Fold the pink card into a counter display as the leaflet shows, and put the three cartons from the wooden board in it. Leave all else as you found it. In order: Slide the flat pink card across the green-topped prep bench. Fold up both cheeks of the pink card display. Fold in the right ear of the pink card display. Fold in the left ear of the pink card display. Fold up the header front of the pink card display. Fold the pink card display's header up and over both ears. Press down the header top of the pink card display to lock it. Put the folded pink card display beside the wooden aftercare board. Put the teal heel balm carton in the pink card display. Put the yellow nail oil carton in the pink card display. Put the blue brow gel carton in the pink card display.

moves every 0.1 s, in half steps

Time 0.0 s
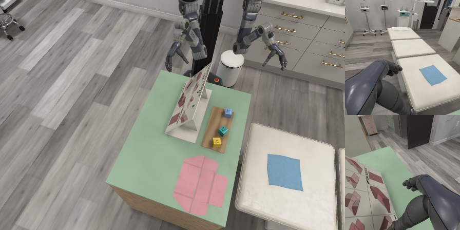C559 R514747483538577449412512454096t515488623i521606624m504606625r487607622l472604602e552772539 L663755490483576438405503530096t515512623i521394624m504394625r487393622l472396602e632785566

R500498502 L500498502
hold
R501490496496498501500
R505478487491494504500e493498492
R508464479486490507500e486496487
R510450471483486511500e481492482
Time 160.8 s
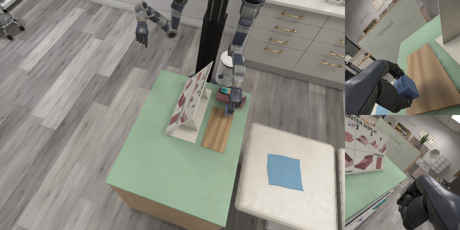C559 R462749528503591458505458410000t521544581i518548625m506543574r490541566l477539560e503769593 L593783430495594466516534593040t515481624i523427625m506427625r490457556l478459551e615771544

L528420532500510500500
L553446560500520500500
L568476577500526500500
L574496585502526502500
L571506582502526502500
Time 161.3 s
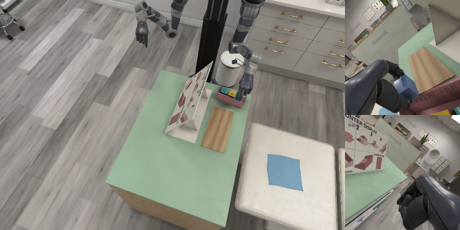C559 R462748528503591458505458410000t521544581i518548625m506543574r490541566l477539560e503769593 L606773446489594468531534589039t515481624i523427625m506427625r490457556l478459551e618771552

L561506570500524500500
L543504550500516500500
L526504530502510500500
L513502515t500482496i500507499
hold
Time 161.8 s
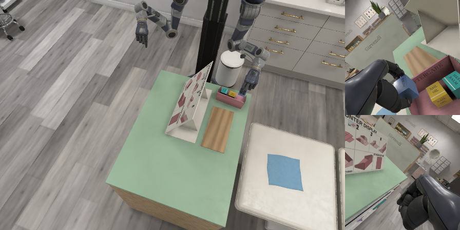C559 R462749528503591458505458410000t521544581i518548625m506543574r490541566l477539560e503769593 L615774458484594470543534584039t515481624i524427625m506427625r490457556l478459551e618771558

hold
hold
L502518502
L501538504500498500500
L501552506
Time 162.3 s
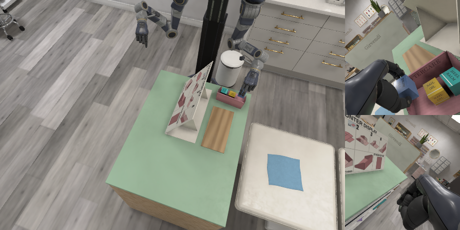C559 R462748528503591458505458410000t521544581i518548625m506543574r490541566l477539560e503769593 L615780458485594470542534584039t514481624i524427625m507427625r490457556l478459551e618770561

L501560504e513492537
L502560502e514492531
L502554502e508496522
L502540502
L502524502t501487497i499505499m500507498
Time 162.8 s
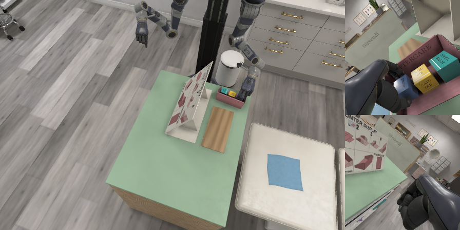C559 R462749528503591458505458410000t521544581i518548625m506543574r490541566l477539560e503769593 L616794459485594470542534584039t514481624i524427625m507427625r490457556l478459551e620769568

L502510502t500495500i500502500m500502500
Lt500501500i500499500m500499500
Lt500502500i500498500m500498500
Lt500503500i500497500m500497500
Lt500504500i500496500m500496500
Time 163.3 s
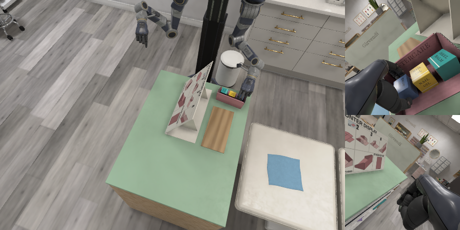C559 R462749528503591458505458410000t521544581i518548625m506543574r490541566l477539560e503769593 L616795459485594470542534584045t514484624i524424625m507424625r490457556l478459551e620769568

Lt500507500i500492500m500492500r500500503l500500503
Lt501506500i500494500m500494500r500501504l500501503
Lt501504500r500502507l501502506
Lt501501500r500501504l500501504
Lr500500504l500500503
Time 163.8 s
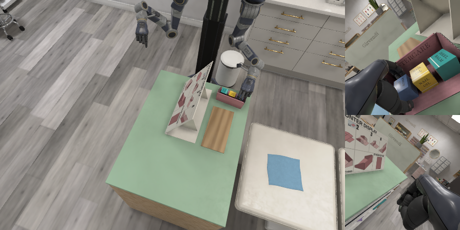C559 R462749528503591458505458410000t521544581i518548625m506543574r490541566l477539560e503769593 L616795459485594470542534584058t515490624i524417625m507417625r490459562l478460556e620769568

Lr500500502l500500502
Lr500500502
Lr500500502
Lr500500502l501500501
L502496502r500501501
L502482502r500501501
L502460500t500501500i500499500m500499500l500501501
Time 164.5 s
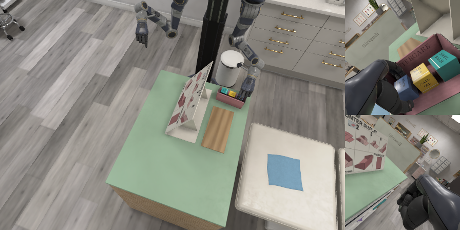C559 R462749528503591458505458410000t521544581i518548625m506543574r490541566l477539560e503769593 L616794459485594470542534584058t515490624i524417625m507417625r490459566l479460559e620769568

L502428500
L504404499498498500500t500503500i500496500m500496500
L519394490493494503500t500504500i500495500m500495500
L537398477491490504500m500496500
L551410470489486506500t500507500i500493500m499493500
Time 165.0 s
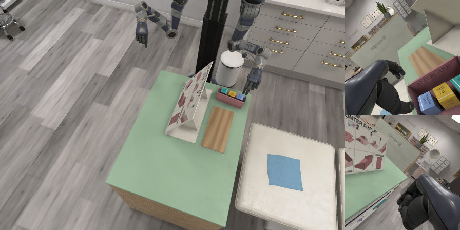C559 R462749528503591458505458410000t521544581i518548625m506543574r490541566l477539560e503769593 L620768456485592465538538584066t515493624i524413625m507412625r490460566l479461560e617771555

L556422467486484507500t500503500i500497500m499497500
L546444475489488506500t500506500i500494500m500494500
L530466486491492502500m500497500
L513484495
L504494499
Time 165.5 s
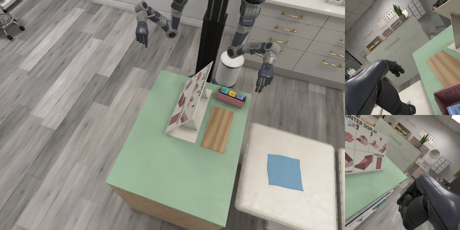C559 R462748528503591458505458410000t521544581i518548625m506543574r490541566l477539560e503769593 L630755449485588455528547584080t515500624i524406625m506406625r490460566l479461560e615771542

L500498500
hold
hold
hold
Rt500501502i499503501
Rt499498517i498517504m500501511r500498505l500500501
